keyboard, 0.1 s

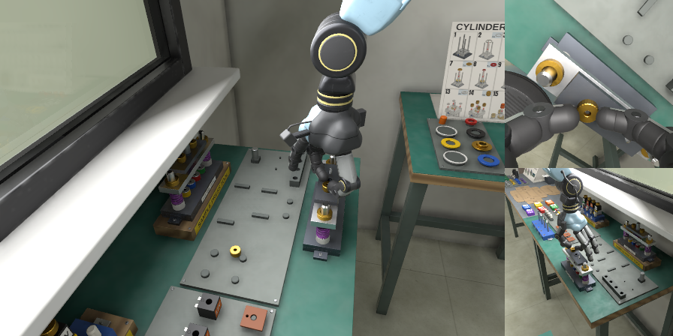R 123 441 522, 0 100 -1, -36 1 93, 15, tips 0 -21 158, 30 95 176, 0 17 161, -30 95 176. Camera 561, -4 60 80, 100 7 0

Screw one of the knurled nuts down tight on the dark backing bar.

> a1 q11 z2
